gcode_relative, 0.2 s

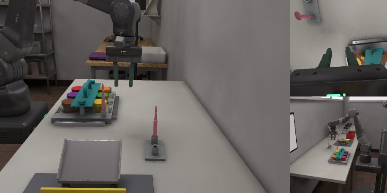R 532 -190 1041, -1 1 -100, -100 2 1, 36. Base. Camera 558 -971 1268, 6 94 -33, 100 -5 4

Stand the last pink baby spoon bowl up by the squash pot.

G91 G1 X32.1 Y-31.5 Z-2.3 A0.0 B-0.3 C-0.6 S36.2
